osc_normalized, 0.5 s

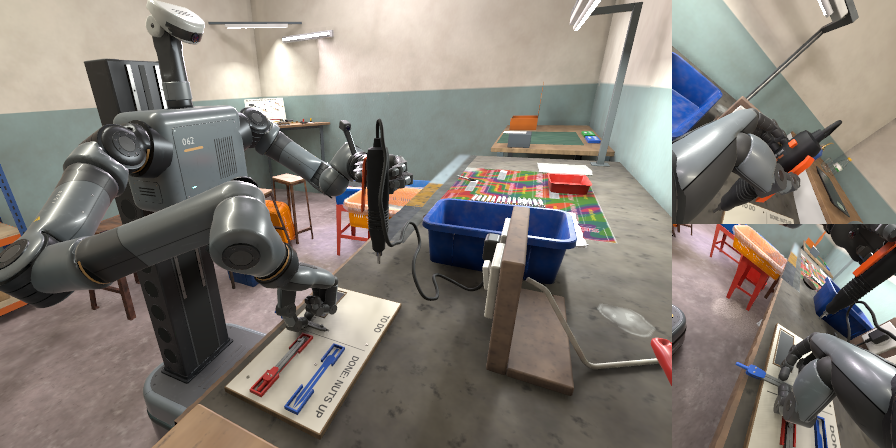R 560 -270 11, 4 -3 -100, 30 95 -1, 0, tips 17 33 108, 24 52 109, 6 44 68, -13 40 60. L 618 -99 221, 14 -99 -2, -99 -14 -1, 40, tips 16 -18 124, 26 -75 124, 6 -75 125, -13 -39 59. Base. Camera 816 -664 370, -42 83 -37, 90 43 -5

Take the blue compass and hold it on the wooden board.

[0.000, 0.000, 0.000, 0.000, 0.000, 0.000, 1.00, 0.000, 0.000, 0.000, 0.000, 0.000, 0.000, 0.000, 0.007, -0.022, 0.000, 0.006, -0.005, 0.000, 0.000, 0.000, 0.000, 0.000, 0.000, 0.47, 0.000, 0.000, 0.000, 0.000, 0.000, 0.000, 0.000, 0.000, 0.000, 0.000, 0.000, 0.000, 0.000, 0.000, 0.000]
